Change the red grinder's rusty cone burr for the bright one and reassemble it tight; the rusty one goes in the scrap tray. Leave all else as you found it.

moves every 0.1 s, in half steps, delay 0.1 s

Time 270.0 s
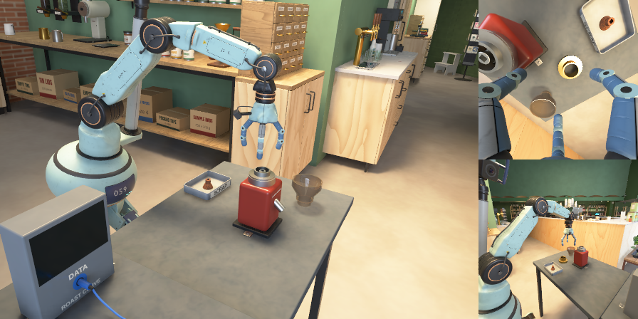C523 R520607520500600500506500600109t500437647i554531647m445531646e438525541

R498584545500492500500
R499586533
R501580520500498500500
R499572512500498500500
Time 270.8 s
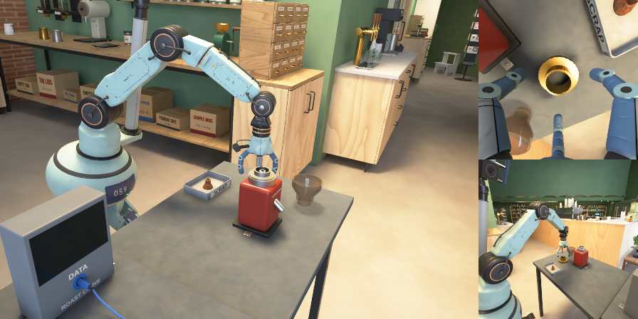C523 R520635528500600500501500600109t500437647i554531647m445531646e444531543

hold
hold
hold
hold
R500520500
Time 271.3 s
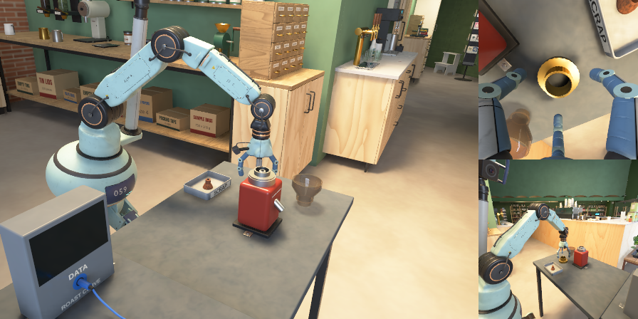C523 R520636528500600500501500600109t500437647i554531647m445531646e445532543

R499540502
R499550502
R497548500
R498538499
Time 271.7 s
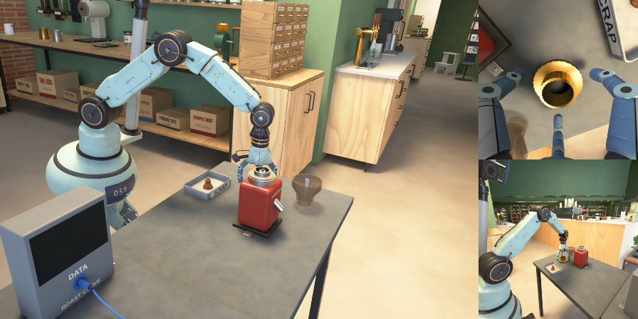C523 R520645528500600500501500600109t500437647i554531647m445531646e447535542

R500528500
R500514500
hold
R500500500
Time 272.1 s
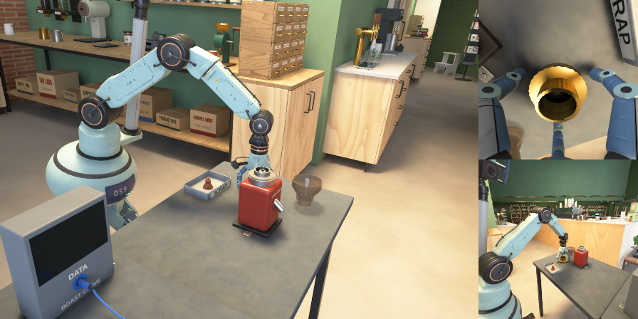C523 R520649528500600500502500600109t500437647i554531647m445531646e449537542

hold
Rt500507500i495497500m506497500
Rt500513500i489494500m511494500
Rm511494500
Ri489494500m511494500
Rt500492500i496497500m501500500
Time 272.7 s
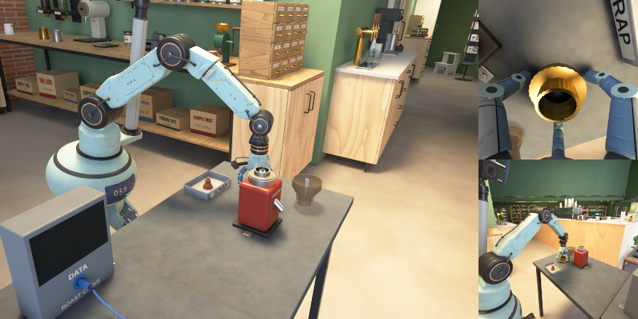C523 R520650528500600500502500600090t500447647i546527647m454527646e449537542

Rt500497500i494497500m506496500
Rt500508499i482490497m518489497
Rt500522498i470483493m530482493
Rt500523497i468482490m533482491
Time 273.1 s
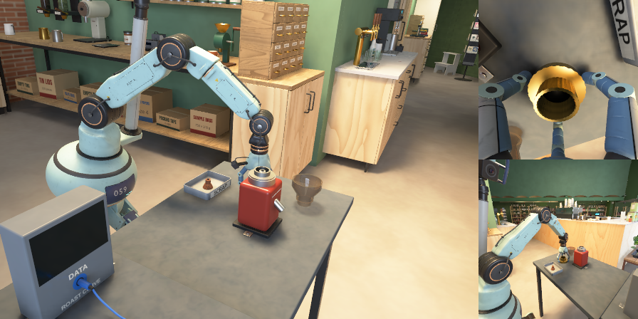C523 R520650528500600500501500600086t500446647i543524646m456524646e449537542

Ri469484491
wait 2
R500476500
R501450498501498498500
R502420494501496498500
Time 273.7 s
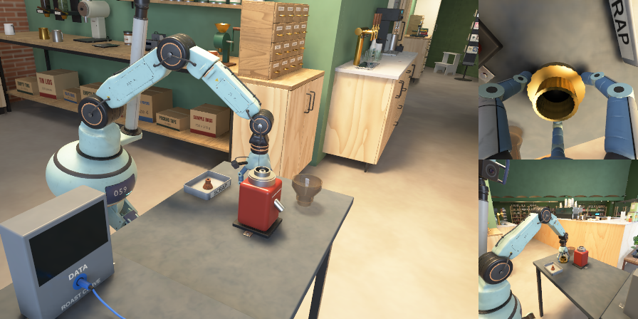C523 R520648528499600500501500600084t500447647i542523646m457524646e449537542

R500404490500494500500
R500396483500490500500
R500394473500486500500
R500396461500480500500
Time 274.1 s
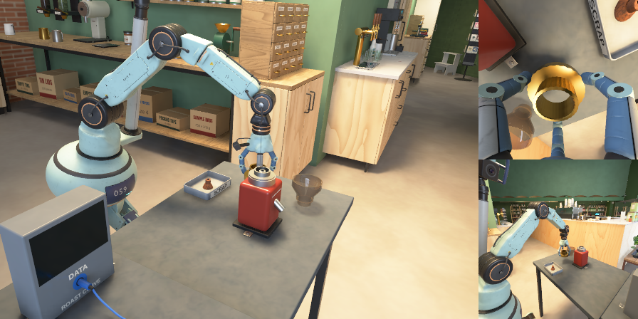C523 R520629526500600500496500600084t500447647i542523646m457524646e443529542

R501400450500474500500
R502412438502468501500
R501418425500460500500
R500434417499454502500
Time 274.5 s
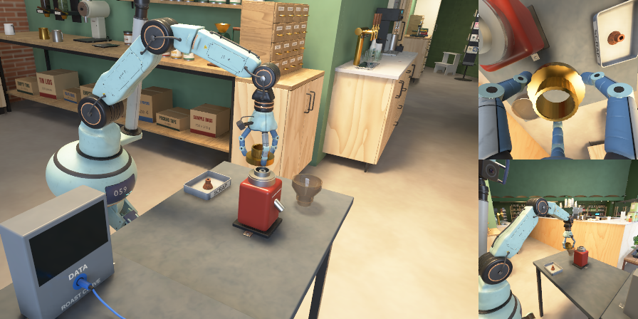C523 R520608515500600500477500597084t500447647i542523646m457524646e438526540

R500446412499452502500
R501464408500450500500
R500480412500452500500
R500500430500462500500
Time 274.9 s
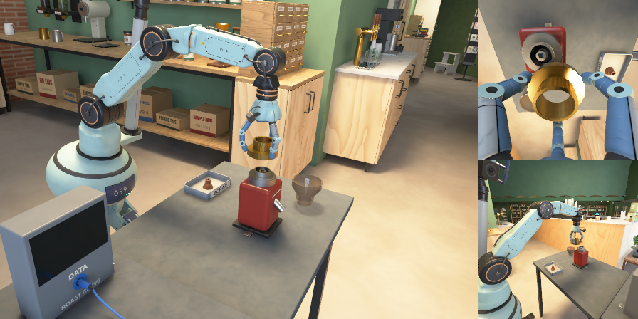C523 R520596497500600500445500583084t500447647i542523646m457524646e440531532

R501516450498472499500i469486491
R501528471498484499500
R500532490
R498530499
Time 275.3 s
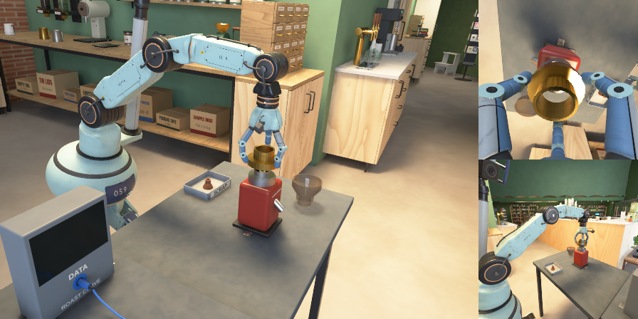C523 R520599485500600500428500569084t500447647i542523646m457524646e443537526

R500524500500500500500
R500512500
hold
R499498502
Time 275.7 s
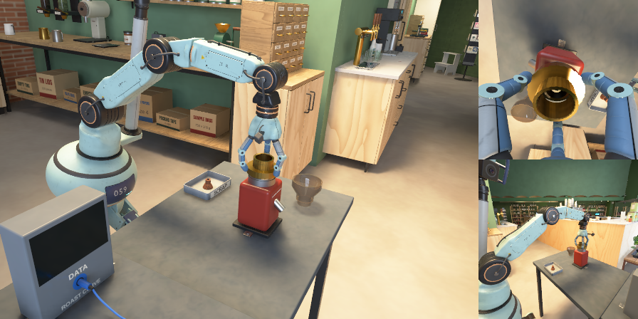C523 R520605484500600500427500569084t500447647i542523646m457524646e443538525

hold
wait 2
R500498500
R500502500
R500506500
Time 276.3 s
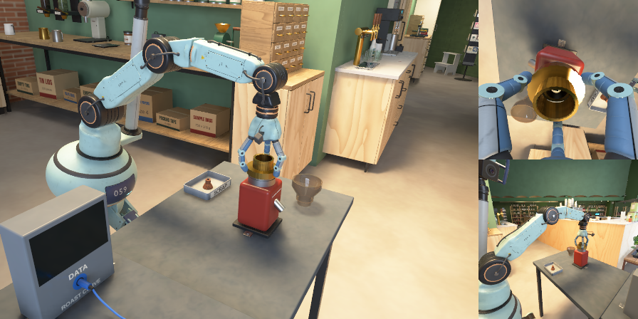C523 R520605485500600500427500569084t500447647i542523646m457524646e443538526

R500508500
R499510502
R500498500
R500496500
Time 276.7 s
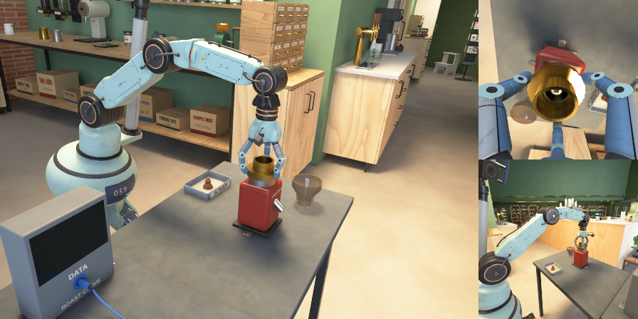C523 R520606485500600500427500569084t500447647i542523646m456524646e443538525

hold
hold
hold
hold
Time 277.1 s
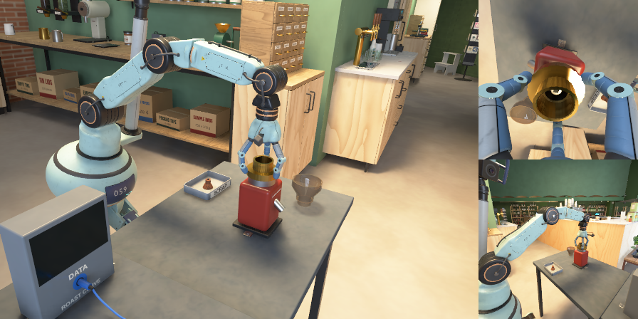C523 R520606485500600500427500569084t500447647i542523646m457524646e443538525

hold
hold
R500498500i469486491m533484491
hold
R498498499
R498500499
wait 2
R499498502
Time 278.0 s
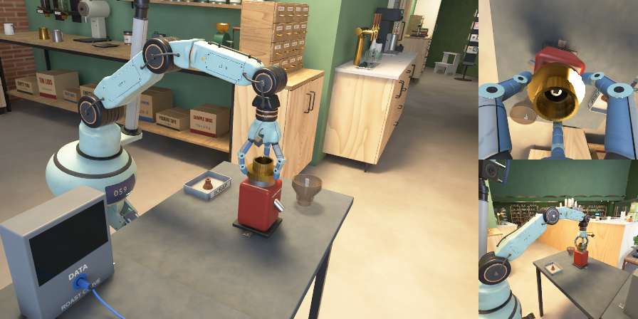C523 R520607484500600500427500569084t500447647i542523646m457524646e443538525

R499502502
R500506500
R500508500
R500506500
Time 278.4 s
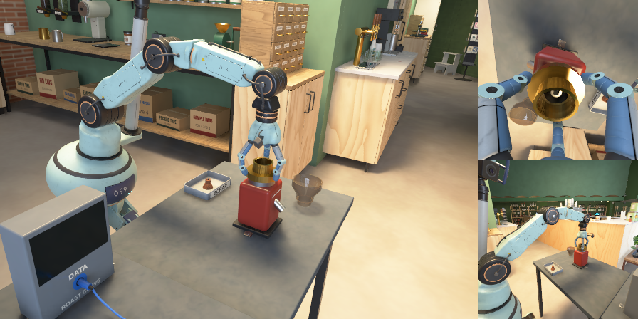C523 R520608484500600500427500569084t500447647i542523646m456524647e443538525

hold
R500498500500500500500
hold
hold
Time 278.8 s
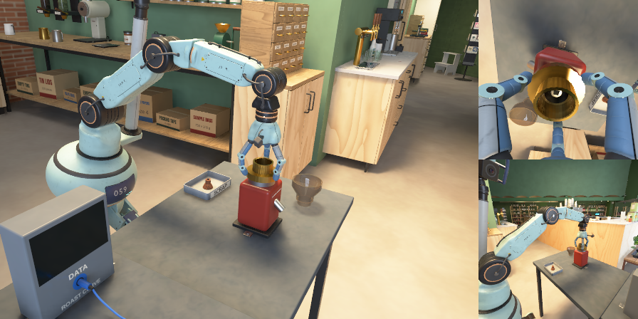C523 R520608484500600499427501569084t500447647i542523646m456524647e443538526

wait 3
R500500500502504501500
R500500500502522501500
R499500502503548500500
R500500503501576498500
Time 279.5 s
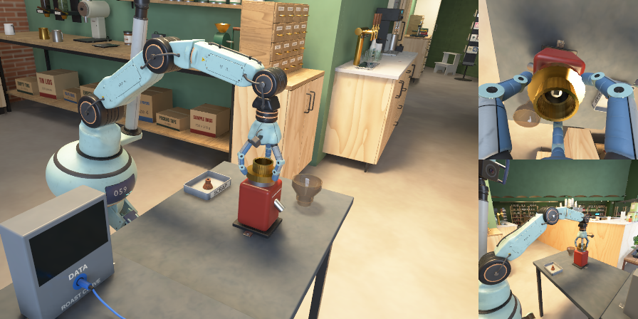C523 R520608485500600499436500577084t500447647i542523646m456524647e444538526

R500500503500598500500
R503500502500608500500
R503500502500608500500
R502500501501610498500
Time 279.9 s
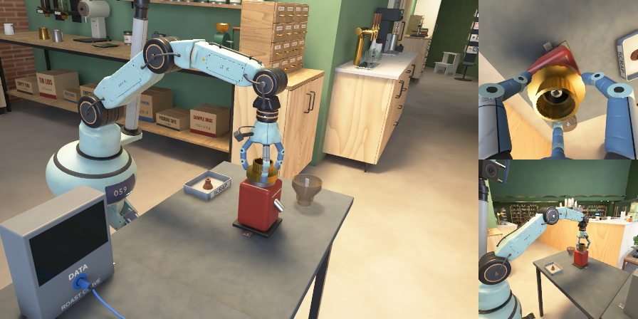C523 R520608485500600499503501600084t500447647i542523646m456524647e444538526

R503500500501610498500
R503500500501610498500
R503500500500608500500
R503500500500608500500
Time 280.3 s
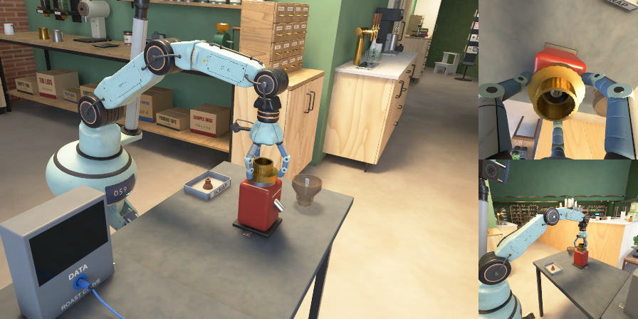C523 R521608485500600500576500565084t500447647i542523646m456524647e444539526

R504500498498610499500
R502500497498610499500
R501500498498610499500
R501500498498608499500
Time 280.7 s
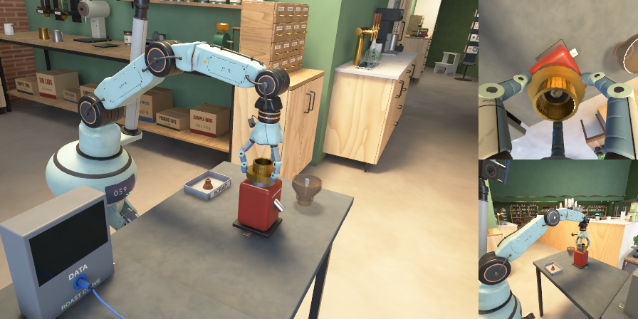C523 R521608484499600500599501488084t500447647i542523646m456524647e445540525

R500500497498608499500
R500500497498608499500
R500500497498608499500
R500500497497610500500
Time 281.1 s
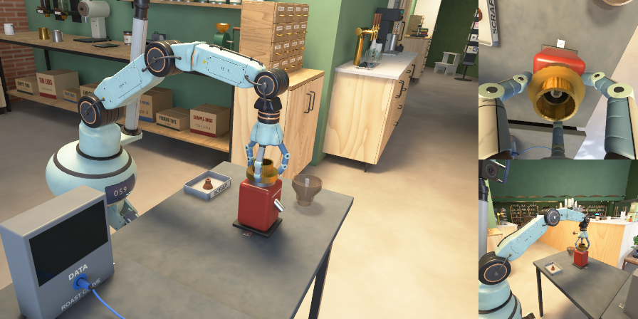C523 R521608484500600501560500420084t500447647i542523646m456524647e445540525

R500500497499610502500i468487491m533484490
R498500499499610502500
R497500498497608500500
R496500499497610500500
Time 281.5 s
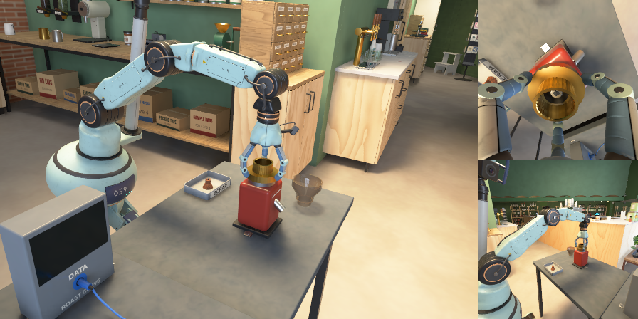C523 R521608483500600501482501402084t500447647i541524646m456524647e445540524

R497500500499610502500
R497500500499610502500
R497500500499610502500
R496500502499608502500
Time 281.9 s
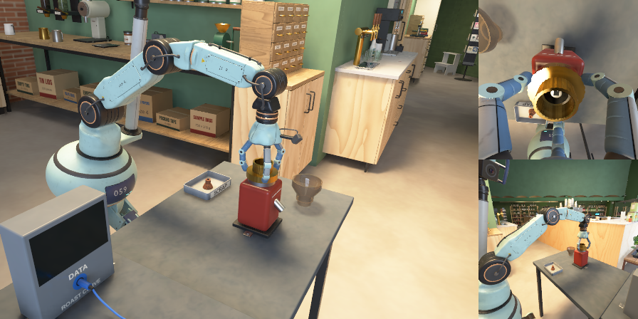C523 R520608484501600500415500447084t500447647i541524646m456524647e444539525

R498500503500606500500
R499500502502588501500
R499500502502562501500
R499500502500534503500
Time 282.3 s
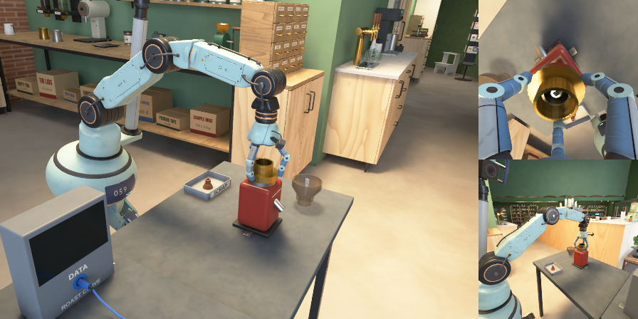C523 R520608484501600500401501514084t500447647i541524646m456524647e443538525

hold
hold
R498500499500500500500
hold
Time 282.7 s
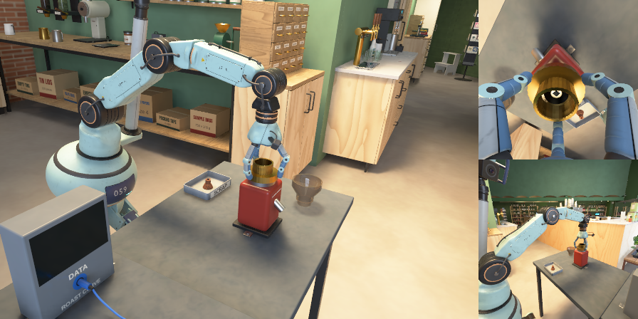C523 R520608484500600500403500524084t500447646i541524646m456524647e443538525

R500500500502500501500
hold
hold
R500498500500500500500i469485491
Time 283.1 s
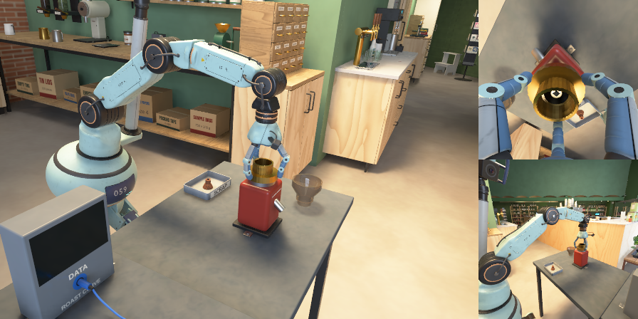C523 R520608484500600500403500524084t500447646i541524646m456525647e443538525

hold
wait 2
Rt500518498i473487493m529486492
R500502500502498501500t500507500i488495499m513494499
R500502500502494501500t500499500i501500500m499500500
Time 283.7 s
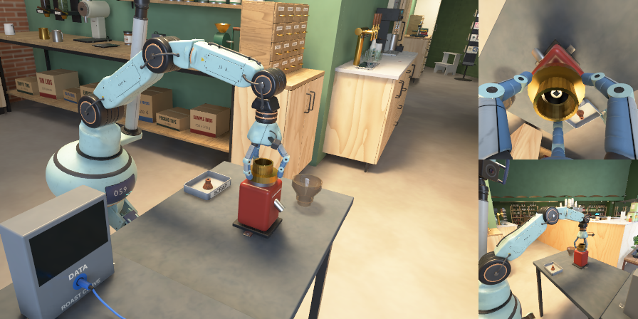C523 R520608484501600499403501524084t500447646i541524646m456525647e443538525

R500502500502490501500t500497500i502501500m498501500
R499502502502474501500t500495500i504502500m497502500
R499502502502452501500t500493500i509505500m494504500
R500500500500424500500m495504500
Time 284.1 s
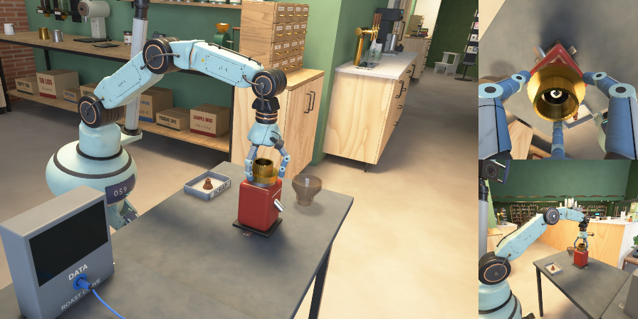C523 R520608484500600500400500509092t500443647i545526647m453526647e443538525

R501500498500400500500t500499500i505503500m497503500
R500500500500390500500t500502500
R500500500500392500500
R500500500500390500500
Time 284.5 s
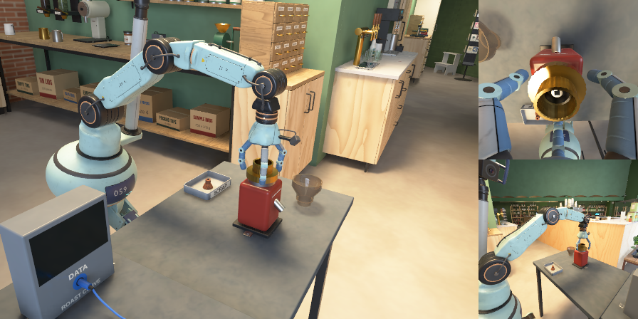C523 R520608484500600500420500440102t500441647i551529647m449529647e444538525

R500500500502392501500
R500500500502392501500
R500500500500390500500
R500500500500390500500
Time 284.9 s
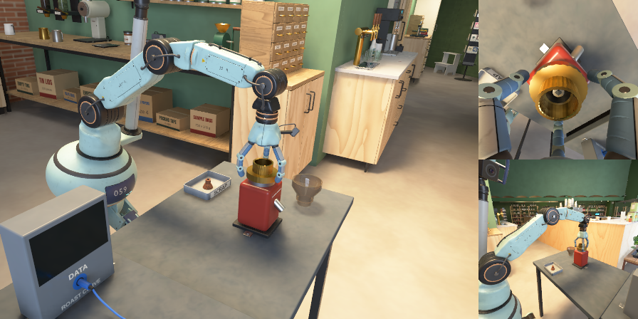C523 R520608484500600500488500401101t500441647i551529647m449529647e444539525

R500500500500390500500
R501500498502392501500
R500498500502390501500
R502500501500390500500
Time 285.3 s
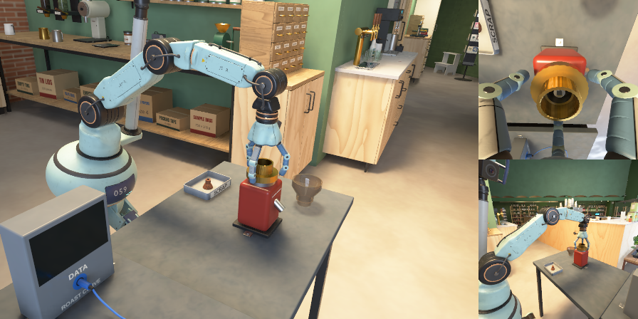C523 R520608484500600500572500431101t500441647i551529647m449529647e444539525

R502500501500390500500
R500500500502392501500
R500500500502390501500
R500500500500390500500
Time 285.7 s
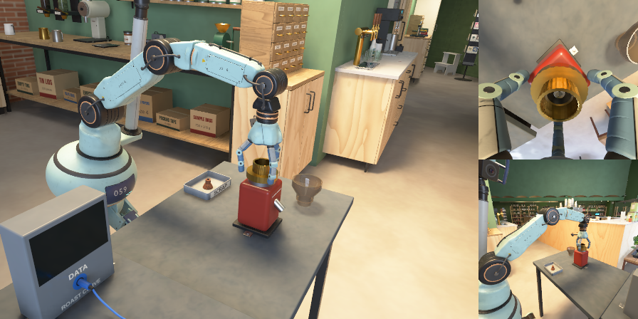C523 R520608484500600500600500495101t500441647i551529647m449529647e444539525

R500500500500388500500
R500500500500392500500
R500500500500392500500
R502500501500390500500
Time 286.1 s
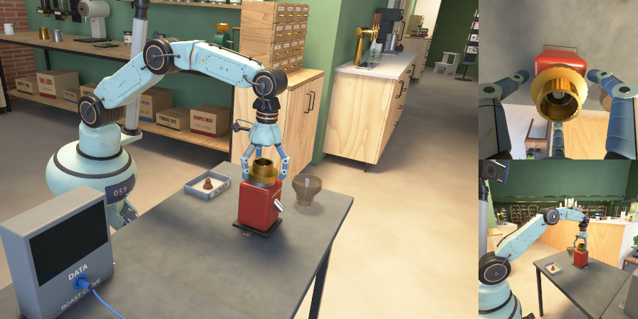C523 R520608484500600500571500570101t500441647i551529647m449529647e444539525

R502500501502392501500
R500500500502390501500
R501500498500390500500
R501498498500390500500
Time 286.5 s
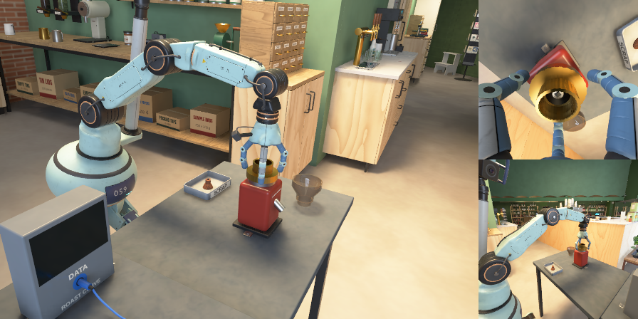C523 R520608484500600500497500600101t500441647i551529647m449529647e444539525

R500500500500396500500
R500500500501414498500
R500498500501436498500
R500500500500466500500
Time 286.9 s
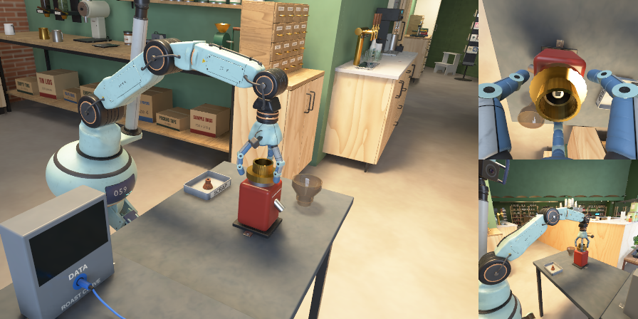C523 R520608484500600500433500575101t500441647i551529647m449529647e444539525

R502500501500488500500
hold
R500500500
Rt500506500i495497500m505497500
Rt500512500i490494500m510494500
